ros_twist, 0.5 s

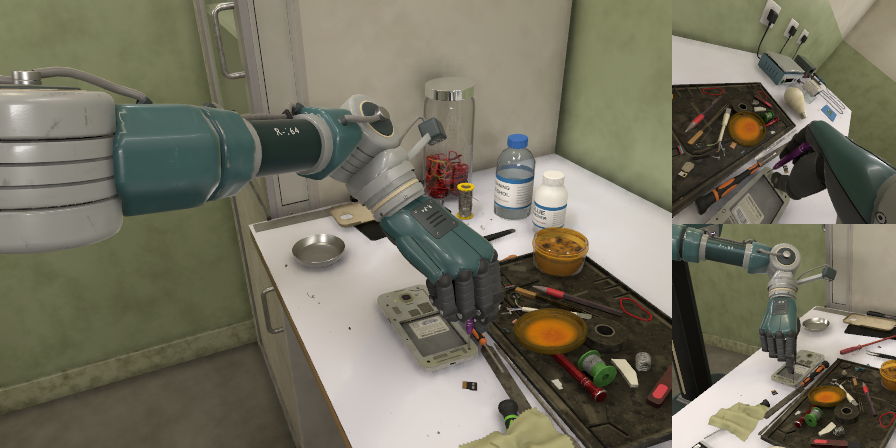R 662 -340 55, 11 -10 -99, 39 -91 13, 10, tips 15 29 125, 15 64 126, 6 44 74, -10 40 66, -21 39 60. Camera 398 -757 447, 26 83 -49, 94 -33 -8

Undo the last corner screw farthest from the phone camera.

twist: {linear: {x: -0.001, y: 0.004, z: 0.000}, angular: {x: 0.00, y: 0.00, z: 0.00}}
gripper: {position: 0.006}
thumb: {thumb_x: 0.000, thumb_y: 0.008, thumb_z: 0.000}
index: {index_x: 0.001, index_y: -0.006, index_z: 0.000}
middle: {middle_x: 0.000, middle_y: 0.000, middle_z: 0.000}
ring: {ring_x: 0.000, ring_y: 0.000, ring_z: 0.000}
little: {little_x: 0.000, little_y: 0.000, little_z: 0.000}
